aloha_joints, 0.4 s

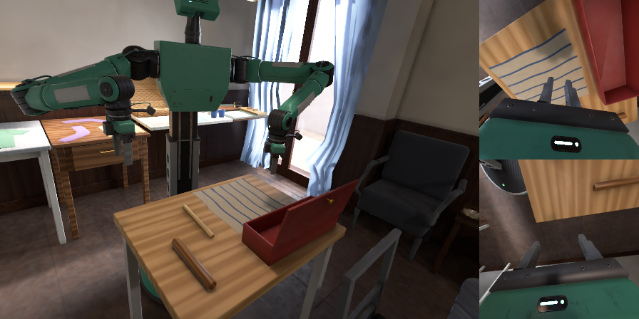R joints 52 59 -50 115 -104 103 -60, 510 -334 277, 0 0 -100, 95 30 0, 78. L joints 97 42 -121 109 -94 64 -44, 537 214 187, 1 1 -100, 94 -34 0, 24. Torso joints 820. Base. Camera 1326 -336 605, -83 42 -38, 41 91 9
[1.700, 0.740, -2.105, 1.898, -1.637, 1.119, -0.770, 0.22, 0.906, 1.037, -0.864, 2.013, -1.818, 1.805, -1.045, 0.71, 0.820, 0.000, 0.000, 0.000]

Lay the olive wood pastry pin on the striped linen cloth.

[1.620, 0.848, -2.132, 1.817, -1.686, 1.057, -0.625, 0.22, 0.907, 0.875, -0.906, 1.862, -1.935, 1.793, -0.755, 0.71, 0.820, 0.000, 0.000, 0.000]
